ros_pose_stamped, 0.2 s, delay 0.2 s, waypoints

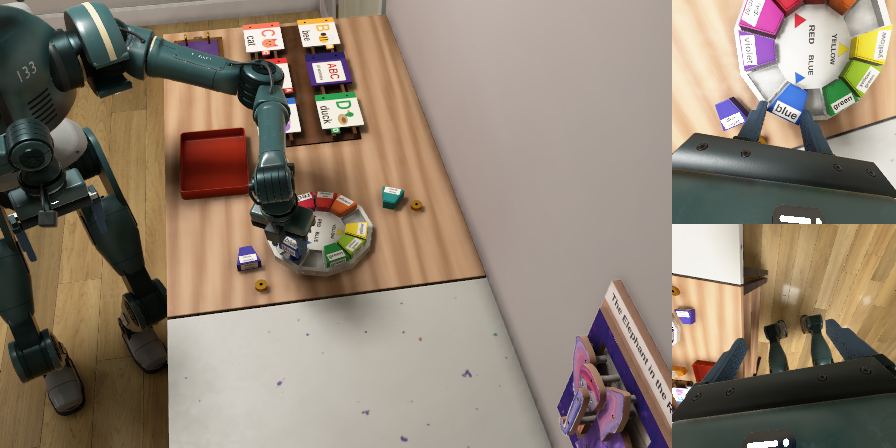R 417 2 227, 0 0 -100, 0 -100 0, 110. L 491 380 61, -13 17 -98, 81 59 -1, 46. Base. Camera 1372 -56 1173, -58 36 -73, 53 85 0
right_pose: {position: {x: 0.4168, y: 0.0025, z: 0.2270}, orientation: {x: 1.000, y: -0.001, z: 0.000, w: 0.000}}
right_gripper: {position: 0.1100}
left_pose: {position: {x: 0.4913, y: 0.3799, z: 0.0611}, orientation: {x: -0.451, y: -0.886, z: -0.046, w: 0.099}}
left_gripper: {position: 0.0460}
base: {forward: 0.0000, left: 0.0000, turn_left: 0.000}

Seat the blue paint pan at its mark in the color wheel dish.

right_pose: {position: {x: 0.4168, y: 0.0024, z: 0.2270}, orientation: {x: 1.000, y: -0.001, z: 0.000, w: 0.000}}
left_pose: {position: {x: 0.4913, y: 0.3809, z: 0.0531}, orientation: {x: -0.451, y: -0.886, z: -0.046, w: 0.099}}
left_gripper: {position: 0.0423}
base: {forward: 0.0004, left: -0.0002, turn_left: 0.000}
